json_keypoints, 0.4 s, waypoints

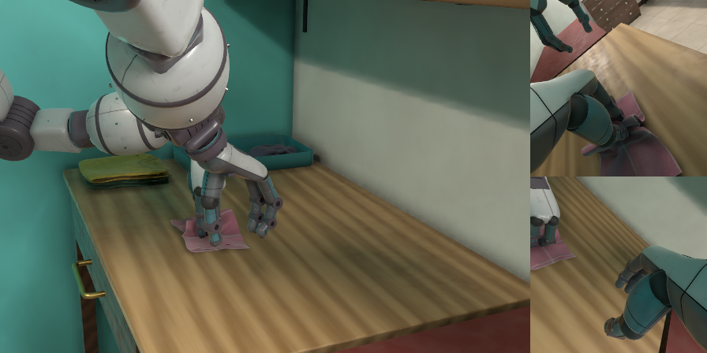R 565 -161 120, 0 -1 -100, 94 34 -1, 62, tips 21 17 153, 30 99 155, 6 99 155. L 569 97 22, 1 0 -100, 3 100 0, 0, tips 22 -45 154, 30 -63 155, 8 -62 155. Base. Camera 288 -1158 543, 30 91 -30, 95 -31 1
{"right": {"points": [565.4, -160.3, 240.1, 526.5, -175.3, 120.4, 603.3, -147.1, 119.8], "thumb": [21.4, 17.1, 153.4], "index": [30.0, 99.1, 154.6], "middle": [5.6, 99.4, 154.5]}, "left": {"points": [567.9, 96.1, 142.4, 569.2, 106.5, 22.5, 568.6, 86.5, 22.4], "thumb": [22.1, -44.9, 154.0], "index": [30.3, -63.3, 155.1], "middle": [8.3, -61.7, 154.7]}, "base": [0.0, 0.0, 0.000]}

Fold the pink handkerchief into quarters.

{"right": {"points": [565.8, -160.8, 239.1, 526.6, -175.8, 119.5, 603.5, -147.5, 118.8], "thumb": [21.0, 16.3, 153.4], "index": [30.0, 98.7, 154.6], "middle": [5.6, 99.5, 154.5]}, "left": {"points": [567.6, 96.4, 137.5, 569.7, 134.4, 17.6, 567.2, 59.4, 17.3], "thumb": [21.6, -18.4, 152.3], "index": [29.9, -97.0, 153.0], "middle": [6.0, -96.3, 153.1]}, "base": [0.1, 0.5, 0.000]}
